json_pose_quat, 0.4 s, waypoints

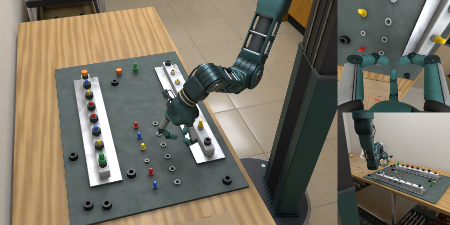R 403 305 965, -1 -1 -100, -100 -2 1, 24, tips 0 -20 136, 18 10 137, -17 10 136. Base. Camera 468 1140 1804, -2 -75 -66, -100 3 0
{"arm": {"position": [0.403, 0.305, 0.965], "rotation": [0.006, 0.715, -0.699, 0.000], "gripper": 0.024, "thumb": [0.000, -0.020, 0.136], "index": [0.018, 0.010, 0.137], "middle": [-0.017, 0.010, 0.136]}, "base": [0.000, 0.000, 0.000]}

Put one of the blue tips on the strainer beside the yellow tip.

{"arm": {"position": [0.486, 0.420, 0.918], "rotation": [-0.001, 0.737, -0.676, 0.001], "index": [0.018, 0.010, 0.136], "middle": [-0.018, 0.010, 0.136]}}
